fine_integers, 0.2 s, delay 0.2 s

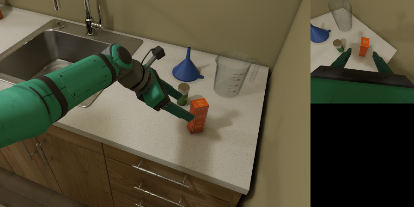R 686 452 119, 55 45 -70, 63 -78 0, 86. Camera 808 -106 678, -25 67 -70, 93 38 2
68590,45164,11945,-25293,-8987,-10588,8590

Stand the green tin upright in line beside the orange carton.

62666,51210,11083,-25942,-7892,-10758,12800
